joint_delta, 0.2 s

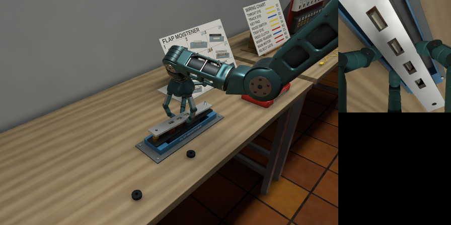R joints -23 28 71 -33 -87 -108, 530 144 71, -5 9 -100, -64 76 10, 46, tips 0 -28 151, 35 20 152, -22 13 150. Torso joints 815. Base. Camera -81 563 590, 71 -43 -56, -55 -84 -5

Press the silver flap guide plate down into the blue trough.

R500515473500494506485t500506497i484490495m508495497 B500500500
